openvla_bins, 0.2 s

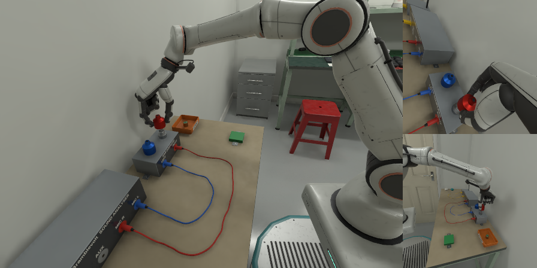R -161 -51 714, 7 80 60, -93 26 -24, 22, tips 21 37 177, 21 96 178, 9 64 89, -15 61 79, -31 59 72. Base. Camera 521, -6 -80 -59

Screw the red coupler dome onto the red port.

129 140 137 129 125 129 12 128 128 128 128 128 128 128 128 128 128 128 128 128 128 128 128 128 128
